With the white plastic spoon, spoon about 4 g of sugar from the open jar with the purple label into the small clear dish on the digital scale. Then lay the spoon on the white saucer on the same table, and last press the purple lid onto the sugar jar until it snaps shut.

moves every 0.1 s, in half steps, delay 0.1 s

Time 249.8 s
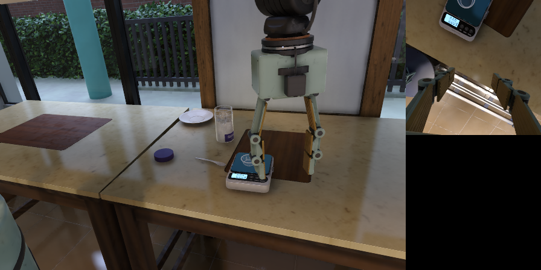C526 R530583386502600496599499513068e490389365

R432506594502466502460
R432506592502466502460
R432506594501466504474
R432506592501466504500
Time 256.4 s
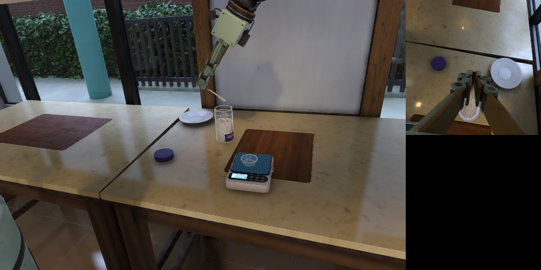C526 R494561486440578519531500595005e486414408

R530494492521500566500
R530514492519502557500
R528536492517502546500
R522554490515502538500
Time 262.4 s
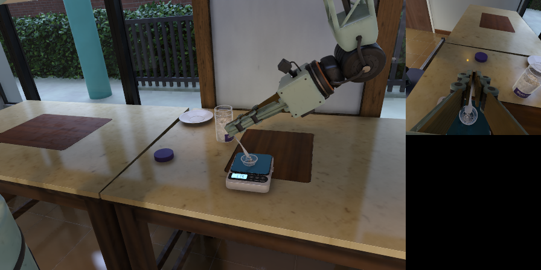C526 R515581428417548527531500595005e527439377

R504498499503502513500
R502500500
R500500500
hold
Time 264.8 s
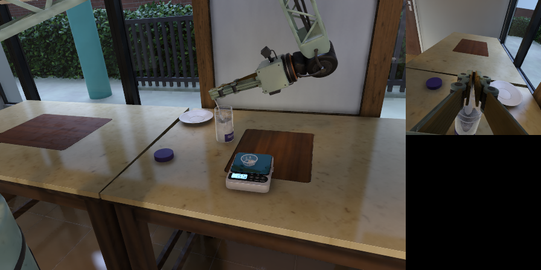C526 R504575484409531529531500595005e518462409

R507532495499502494500
R505518497495502485500
R507510497492500480500
R505504497493498476500
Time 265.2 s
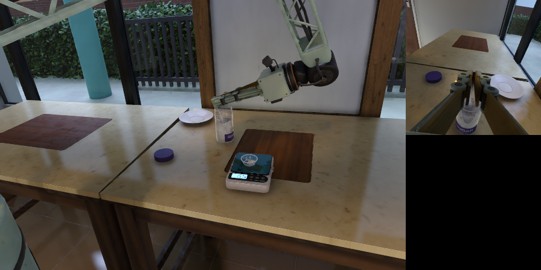C526 R506580483413539529532500595005e518461409

R502502498491498474500
R493496503490500471500
R485492505488500467500
R478488508487498463500
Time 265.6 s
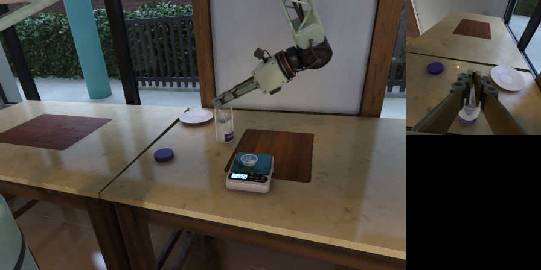C526 R504580483421555527532500595005e511446409

R476488509486498460500
R474488509486498460500
R474490509486498458500
R474494509484500458500
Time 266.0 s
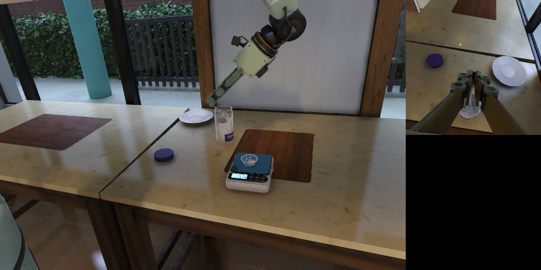C526 R499578485438576521532499595005e495426411

R474498509484500458500
R476500507484498458500
R478502506484498458500
R480502506484498458500
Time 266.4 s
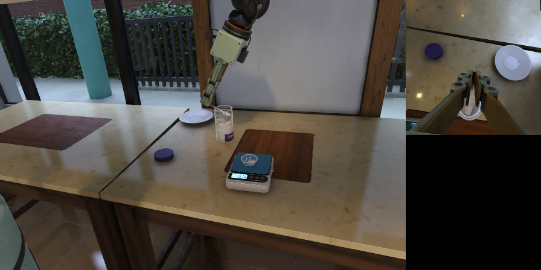C526 R494578487463592513532500595005e476412414

R484498507485500462500
R487490505488500469500
R489486504492500478500
R491486504495500487500
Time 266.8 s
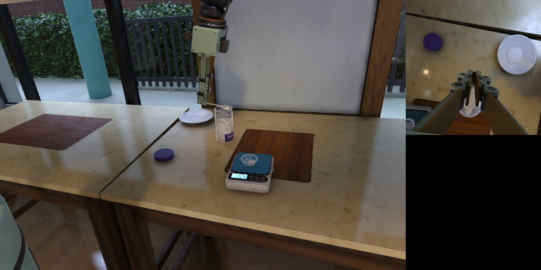C526 R491576488485599505532499595005e462405416

R495488503495500493500
R498494500
hold
hold
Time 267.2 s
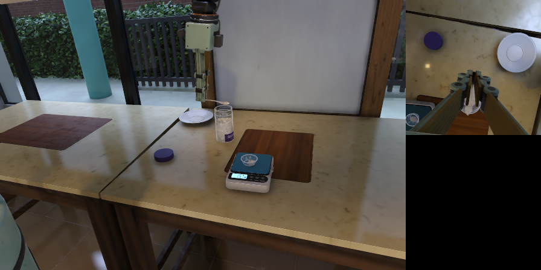C526 R490575488487599504532500595005e460404417

hold
hold
R500500498
R503500486
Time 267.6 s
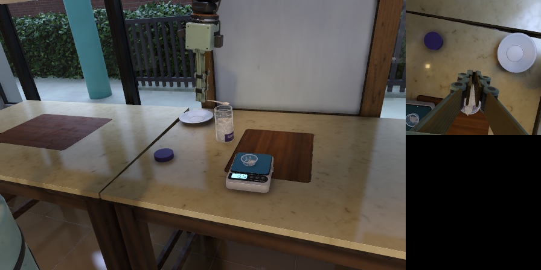C526 R490575488487599504532501595005e460404417

R508500469
R514498444
R520498424
R520506412500500500500
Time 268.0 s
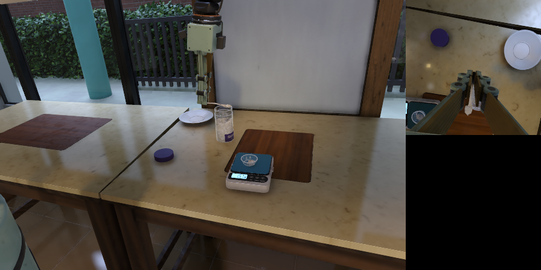C526 R494575474487599505532499595005e462400411

R516518411
R512530411
R510536412
R510542414
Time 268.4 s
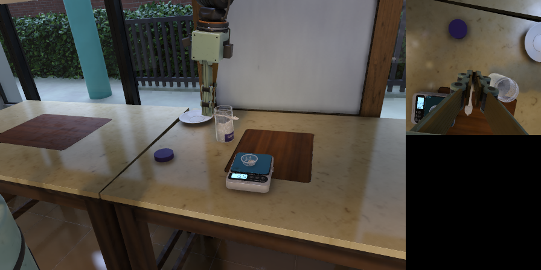C526 R496581457487599506532499595005e468397403

R510542414497498504500
R511534417500498510500
R514524421504500519500
R519510437508500530500
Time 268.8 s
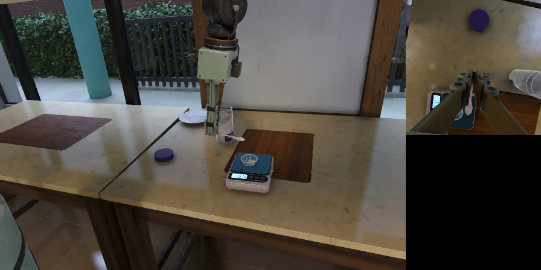C526 R498588439480598507531499595005e479399397

R522502453510500539500
R524494470511500545500
R526488483515500546500
R529482490517500546500
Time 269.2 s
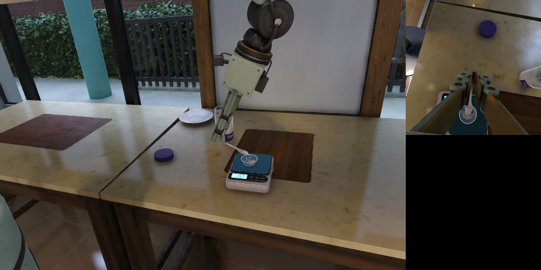C526 R503587432454587515531501595005e498408387

R529480490517500546500
R531480490517502546500
R533482490517502546500
R533486490515500546500
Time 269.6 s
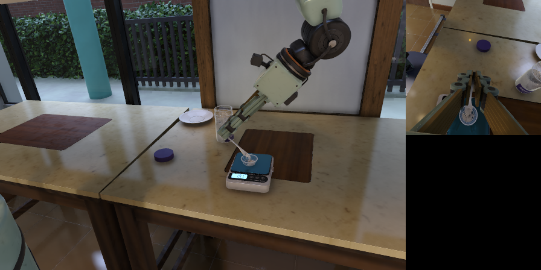C526 R510582429429567523531500595005e516424380

R533490490513500544500
R524494493511502535500
R515496495509502524500
hold
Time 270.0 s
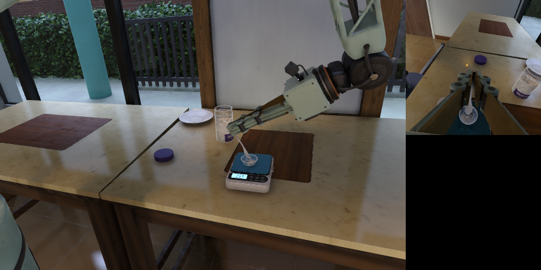C526 R515580428415545528531500595005e529442377

R502500500
hold
hold
R497486504
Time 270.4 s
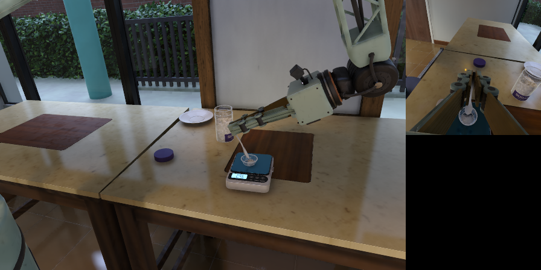C526 R515580428415545528532500595005e530443377

R495470515498500498500
R490454539497500493500
R482446566497500493500
R475448591497498495500
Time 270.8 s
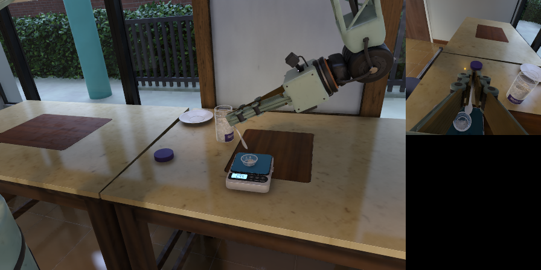C526 R513570438417549527531500595005e523435380

R472454607498500498500
R468458614
R468458614504502499500
R471464612504504499500
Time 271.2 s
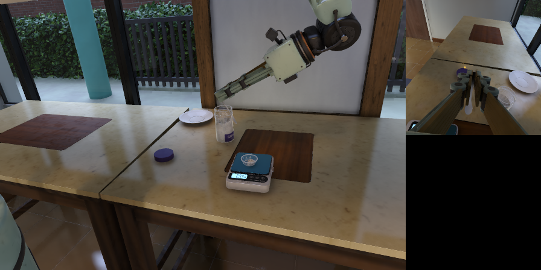C526 R506561463418551525529501596005e512430394

R470474608
R473492601
R478510585505504507500
R493532554508506512500
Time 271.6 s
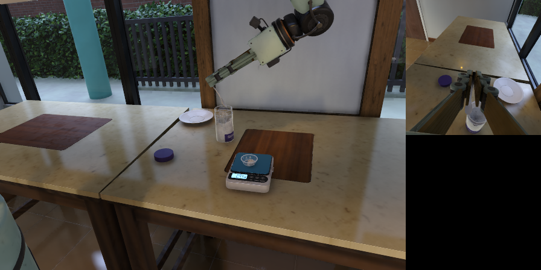C526 R501559481417551525529501596005e506434405

R505550524509506518500
R514558503510506522500
R517562497508504520500
R515558495505502513500
